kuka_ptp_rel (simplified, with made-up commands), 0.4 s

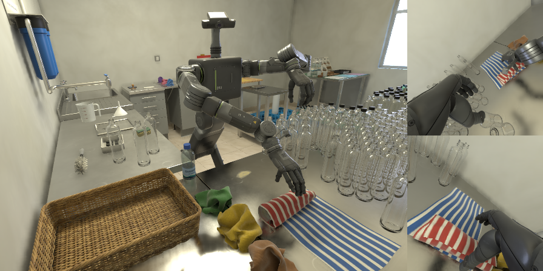R joints 82 26 -111 67 42 -44 80, 662 -180 108, 14 -2 -99, 98 -12 14, 96, tips 15 -12 123, 21 106 124, 4 106 125, -12 107 121, -28 105 102. L joints 94 30 -78 103 65 -84 59, 504 53 363, 0 0 -100, -97 22 0, 46, tips 15 -16 125, 21 -77 125, 4 -78 126, -13 -78 122, -28 -80 109. Torso joints 364. Base. Camera 1052 -820 604, -77 52 -38, 57 82 -4

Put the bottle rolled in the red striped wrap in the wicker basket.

R: PTP_REL {A1 -1.53, A2 -0.94, A3 -0.13, A4 -5.09, A5 5.36, A6 3.93, A7 -6.46}
